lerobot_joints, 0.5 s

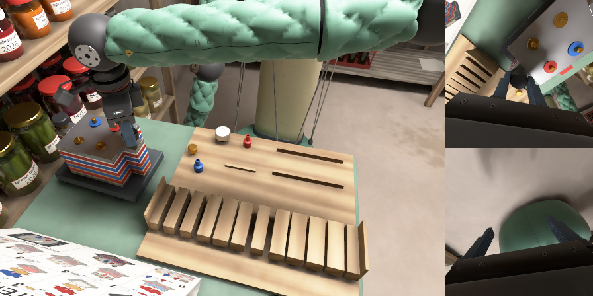R joints 23 -4 126 28 105 47 8, 267 -297 198, -36 34 -87, -87 -46 18, 110. L joints 81 8 -95 82 82 -83 -155, 777 -193 996, 0 0 -100, -77 -64 0, 34. Torso joints 817. Base. Camera 1115 158 1441, -62 -25 -74, -37 93 -1
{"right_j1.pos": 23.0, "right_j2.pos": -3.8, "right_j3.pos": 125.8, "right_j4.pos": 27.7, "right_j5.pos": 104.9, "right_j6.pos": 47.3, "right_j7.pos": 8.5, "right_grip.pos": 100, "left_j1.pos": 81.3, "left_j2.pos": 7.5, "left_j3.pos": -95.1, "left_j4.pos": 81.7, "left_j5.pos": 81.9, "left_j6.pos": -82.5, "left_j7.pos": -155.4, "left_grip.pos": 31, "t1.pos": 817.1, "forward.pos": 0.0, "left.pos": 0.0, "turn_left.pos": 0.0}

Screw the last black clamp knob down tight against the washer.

{"right_j1.pos": 23.1, "right_j2.pos": -3.9, "right_j3.pos": 125.8, "right_j4.pos": 27.9, "right_j5.pos": 105.0, "right_j6.pos": 47.4, "right_j7.pos": 8.3, "right_grip.pos": 100, "left_j1.pos": 79.7, "left_j2.pos": 7.7, "left_j3.pos": -93.3, "left_j4.pos": 81.8, "left_j5.pos": 79.9, "left_j6.pos": -83.7, "left_j7.pos": -113.7, "left_grip.pos": 45, "t1.pos": 816.7, "forward.pos": 0.0, "left.pos": 0.1, "turn_left.pos": 0.0}
